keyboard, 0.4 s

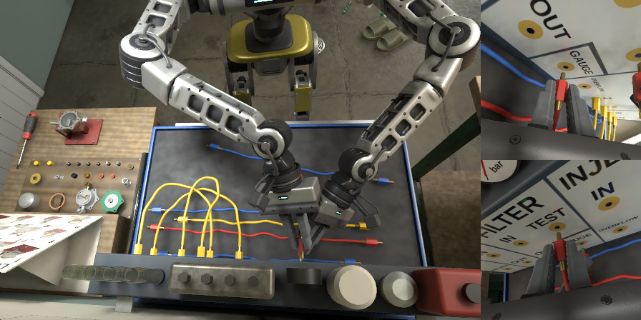R 42 605 73, 21 61 -76, -93 37 4, 15. L 53 689 72, -55 43 -72, -64 -76 4, 15. Base. Camera 748, -11 92 38, 99 12 0

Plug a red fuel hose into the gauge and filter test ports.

R> a1 s16 x14 L> a1 s15 x15
